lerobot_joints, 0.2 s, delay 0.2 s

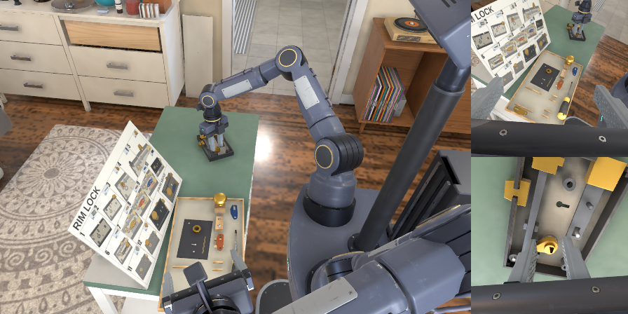R joints 53 50 39 79 -50 68 -143, 467 -443 29, -11 9 -99, -62 -79 0, 30. L joints 15 -5 -17 100 40 88 81, 370 276 391, 32 -80 -50, -89 -43 11, 110. Torso joints 565. Base. Camera 290 564 948, 7 -72 -69, -99 -12 3
{"right_j1.pos": 53.1, "right_j2.pos": 50.2, "right_j3.pos": 39.4, "right_j4.pos": 78.6, "right_j5.pos": -50.3, "right_j6.pos": 68.0, "right_j7.pos": -142.5, "right_grip.pos": 28, "left_j1.pos": 15.3, "left_j2.pos": -4.9, "left_j3.pos": -16.9, "left_j4.pos": 99.6, "left_j5.pos": 40.3, "left_j6.pos": 88.3, "left_j7.pos": 80.9, "left_grip.pos": 100, "t1.pos": 565.3, "forward.pos": 0.0, "left.pos": 0.0, "turn_left.pos": 0.0}

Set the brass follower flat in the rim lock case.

{"right_j1.pos": 48.9, "right_j2.pos": 45.7, "right_j3.pos": 38.4, "right_j4.pos": 85.7, "right_j5.pos": -52.0, "right_j6.pos": 62.4, "right_j7.pos": -130.4, "right_grip.pos": 28, "left_j1.pos": 15.3, "left_j2.pos": -4.9, "left_j3.pos": -16.9, "left_j4.pos": 99.6, "left_j5.pos": 40.3, "left_j6.pos": 88.3, "left_j7.pos": 80.9, "left_grip.pos": 100, "t1.pos": 565.3, "forward.pos": 0.0, "left.pos": -0.1, "turn_left.pos": 0.0}
